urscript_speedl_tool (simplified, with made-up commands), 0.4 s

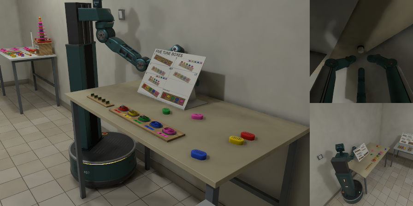R 241 444 1629, 60 79 -12, 59 -34 73, 33, tips 0 -24 153, 22 13 153, -22 13 153. Base. Camera 495, 0 32 95, 100 0 0

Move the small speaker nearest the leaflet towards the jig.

speedl(in_tool([0.022, -0.014, 0.035, -0.03, -0.01, -0.02]), a=5)
rq_move(198)
set_thumb([0.000, 0.000, 0.000])
set_index([0.000, 0.000, 0.000])
set_middle([0.000, 0.000, 0.000])
set_base([0.000, 0.000, 0.000])
